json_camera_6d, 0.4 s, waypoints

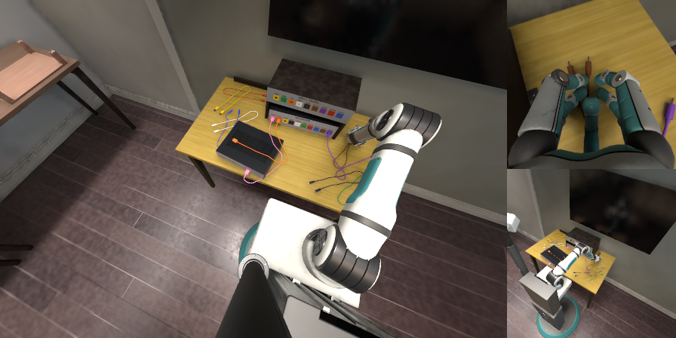R 628 -199 1024, 50 -17 85, 2 98 18, 23, tips 0 -22 146, 21 -7 147, 9 13 146, 12 -17 93, -15 -5 147. Base. Camera 1637, 0 -42 -91
{"arm": {"position": [0.628, -0.199, 1.024], "rotation": [0.863, 0.072, -0.499, 0.024, 0.983, 0.184], "gripper": 0.023, "thumb": [0.000, -0.022, 0.146], "index": [0.021, -0.007, 0.147], "middle": [0.009, 0.013, 0.146], "ring": [0.012, -0.017, 0.093], "little": [-0.015, -0.005, 0.147]}, "base": [0.000, 0.000, 0.000]}

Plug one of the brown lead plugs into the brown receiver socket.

{"arm": {"position": [0.628, -0.200, 1.041], "rotation": [0.865, 0.068, -0.498, 0.029, 0.982, 0.185], "gripper": 0.024, "thumb": [0.000, -0.021, 0.147], "index": [0.021, -0.007, 0.147], "middle": [0.010, 0.013, 0.146], "ring": [0.012, -0.017, 0.094], "little": [-0.015, -0.005, 0.147]}, "base": [0.000, 0.000, 0.000]}
